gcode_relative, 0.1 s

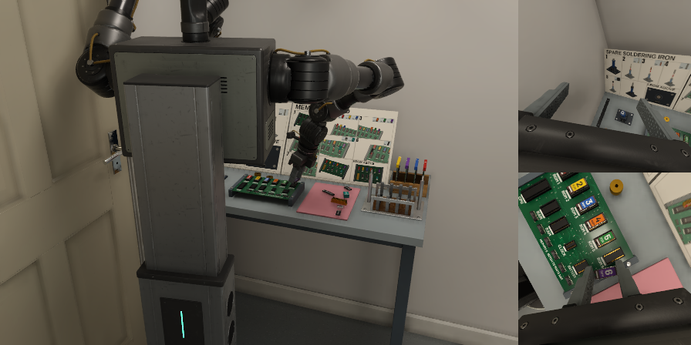R 525 -189 73, 21 30 -93, 90 -43 7, 35. L 552 139 499, 74 31 -60, 5 -91 -41, 110. Base. Camera -1029 -364 749, 90 18 -39, 19 -98 -1

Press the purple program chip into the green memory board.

T1 G91 G1 X7.5 Y3.2 Z-3.4 A1.3 B0.1 C3.8 S25.1
